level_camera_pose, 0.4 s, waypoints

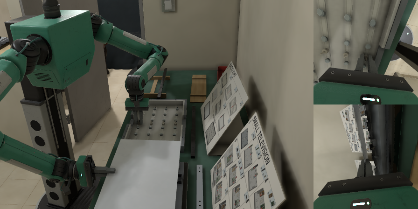R -204 741 927, 99 1 -10, -1 100 1, 2. L -132 792 1371, 0 100 -1, -99 0 11, 13. Base. Camera 814, -3 46 89, 100 5 0
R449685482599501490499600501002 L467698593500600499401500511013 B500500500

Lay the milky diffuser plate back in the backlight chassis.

R449685482599500490500600501000 L467701593500600499401500511000
